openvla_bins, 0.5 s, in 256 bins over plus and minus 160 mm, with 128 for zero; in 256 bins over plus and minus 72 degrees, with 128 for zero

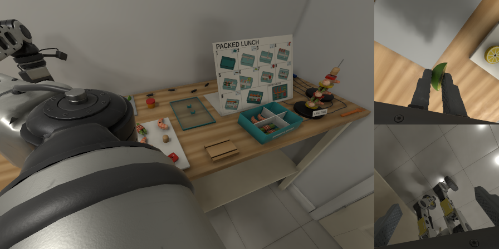R 391 234 -22, 0 74 68, 1 68 -74, 110. L -467 -88 539, 10 80 59, 68 37 -63, 17. Base. Head 59 43. Camera 426, 0 -74 -68

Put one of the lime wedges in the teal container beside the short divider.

128 128 128 128 128 128 255 128 125 126 128 128 128 37 128 128 127 128 128
